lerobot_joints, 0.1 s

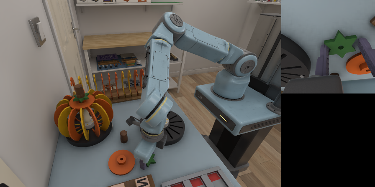R joints 9 65 59 90 -82 73 -88, 583 234 864, 1 0 -100, 71 71 0, 50. Torso joints 524. Camera 705 519 1311, -24 -79 -56, -96 28 1
{"j1.pos": 8.7, "j2.pos": 64.5, "j3.pos": 58.9, "j4.pos": 90.3, "j5.pos": -81.7, "j6.pos": 72.9, "j7.pos": -88.2, "grip.pos": 69, "t1.pos": 523.8}

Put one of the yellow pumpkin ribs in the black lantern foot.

{"j1.pos": 9.2, "j2.pos": 63.5, "j3.pos": 59.3, "j4.pos": 90.9, "j5.pos": -81.0, "j6.pos": 73.4, "j7.pos": -88.6, "grip.pos": 69, "t1.pos": 523.9}
